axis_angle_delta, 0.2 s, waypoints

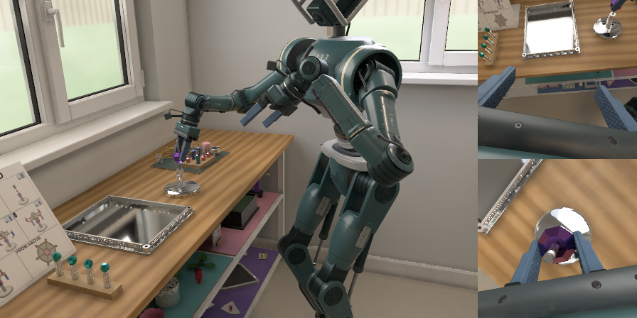R 535 -238 140, 37 10 -92, 24 -97 -1, 44. L 388 194 356, 59 -43 -68, -76 -60 -27, 110. Base. Camera 792 1293 660, -29 -90 -33, -95 31 -3

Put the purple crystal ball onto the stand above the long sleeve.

right position: 0.0 0.0 -2.0; rotation: -0.69 -0.69 0.22 0.1; gripper: 3.4
left position: 0.0 0.0 0.0
base: 0.0 0.0 0.0
